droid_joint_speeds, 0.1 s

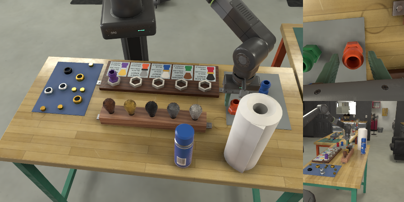R joints -39 70 46 0 63 50, 641 380 823, 0 0 -100, -20 -98 0, 51. Torso joints 482. Camera 1212 88 1566, -64 -1 -77, 6 100 -6

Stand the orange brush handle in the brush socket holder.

[0.00, 0.00, 0.00, 0.00, 0.00, 0.00, 0.74, 0.000]
